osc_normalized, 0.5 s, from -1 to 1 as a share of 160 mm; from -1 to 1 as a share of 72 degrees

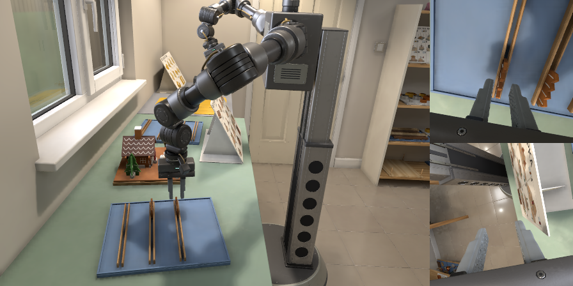R 312 -297 341, -48 24 -84, 87 3 -49, 40. L 407 492 73, 0 0 -100, 97 25 0, 24. Base. Camera 228 1401 636, 6 -92 -38, -100 -8 3

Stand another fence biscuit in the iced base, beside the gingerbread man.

[0.000, 0.000, 0.000, 0.000, 0.000, 0.000, 0.28, 0.000, -0.005, -0.199, -0.001, 0.000, 0.007, 0.56, 0.000, 0.000, 0.000]
